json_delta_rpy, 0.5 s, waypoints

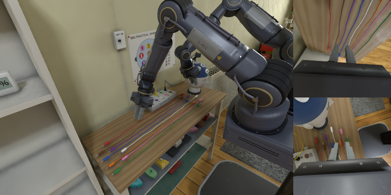R 440 -63 170, -10 -45 -89, -98 19 2, 18. L 516 347 108, 2 44 -90, -98 -16 -10, 18. Base. Camera -1 703 577, 66 -56 -50, -68 -73 -9

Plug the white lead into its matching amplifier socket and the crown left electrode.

{"right": {"position": {"x": 34.7, "y": -63.3, "z": -123.0}, "rotation": {"roll": -20.4, "pitch": 2.4, "yaw": 10.6}}, "left": {"position": {"x": -43.5, "y": 100.7, "z": -60.9}, "rotation": {"roll": 21.1, "pitch": 8.8, "yaw": -6.3}}}
